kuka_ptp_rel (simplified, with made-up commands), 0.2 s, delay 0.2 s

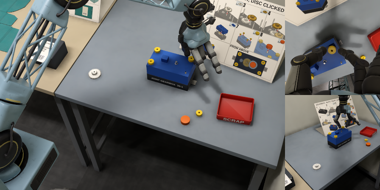R joints 13 50 -28 80 25 56 78, 748 -385 119, 0 0 -100, -55 -83 -1, 32, tips 0 -29 176, 30 125 157, 0 27 178, -30 125 156. Torso joints 484. Base. Camera -259 -683 1291, 52 28 -80, 39 -92 -6

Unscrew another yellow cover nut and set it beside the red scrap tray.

PTP_REL {A1 -2.23, A2 1.32, A3 -4.08, A4 -0.14, A5 3.89, A6 1.32, A7 17.52}
GRIP(32.2)
